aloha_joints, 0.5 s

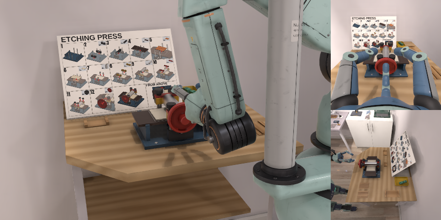R joints -80 47 146 -97 97 -46, 272 244 180, 100 -4 -1, -4 -86 -51, 43, tips 0 -30 146, 25 15 146, -26 15 146. Torso joints 308. Base. Camera -558 561 482, 89 -27 -36, -30 -95 -2
[-1.390, 0.827, 2.548, -1.692, 1.685, -0.805, 0.30, 0.000, -0.030, 0.146, 0.025, 0.015, 0.146, -0.026, 0.015, 0.146, 0.308, 0.000, 0.000, 0.000]

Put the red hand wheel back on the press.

[-1.393, 0.792, 2.560, -1.688, 1.688, -0.828, 0.31, 0.000, -0.030, 0.146, 0.025, 0.015, 0.146, -0.027, 0.015, 0.146, 0.308, 0.000, 0.000, 0.000]
